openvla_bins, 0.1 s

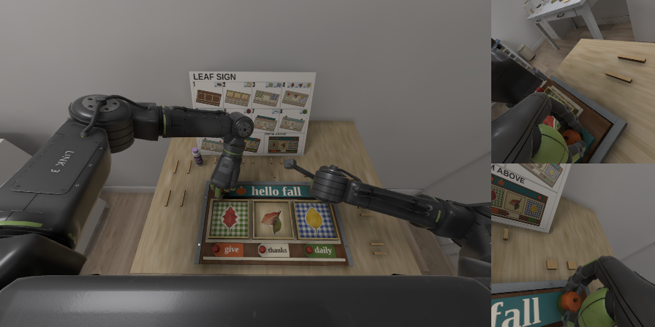R 231 83 618, -1 56 83, 60 -66 45, 22, tips 13 27 124, 25 63 125, 6 66 125, -10 43 56, -22 42 51. L -76 77 622, -2 54 84, 39 -77 50, 15, tips 17 -33 123, 23 -57 123, 6 -68 125, -10 -43 56, -22 -42 51. Base. Head 0 56. Camera 1404, 0 -56 -83

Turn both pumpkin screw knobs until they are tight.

128 128 128 128 128 128 24 121 115 132 130 134 130 129 134 130 128 128 128 128 128 128 128 128 128 128 128 128 3 130 139 133 129 126 129 128 119 131 128 128 128 128 128 128 128 128 128 128 128
